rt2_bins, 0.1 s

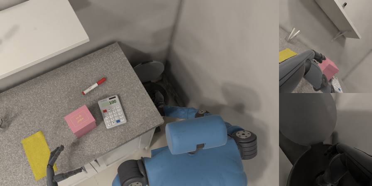R 666 -20 358, 34 45 -82, 74 -67 -6, 69, tips 17 5 124, 28 91 125, 6 90 125, -16 84 122. L 269 482 976, 45 -89 -11, -89 -44 -12, 96, tips 17 13 122, 29 -106 123, 6 -107 125, -18 -107 121. Camera 26 297 2154, 36 -13 -92, -26 -96 4

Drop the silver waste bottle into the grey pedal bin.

0 128 128 128 128 128 128 42 128 128 128 127 127 128 128 128 128 128 128 128 128 128 128 128 128 128 0 128 128 128 128 128 128 128 128 128 128 128 128
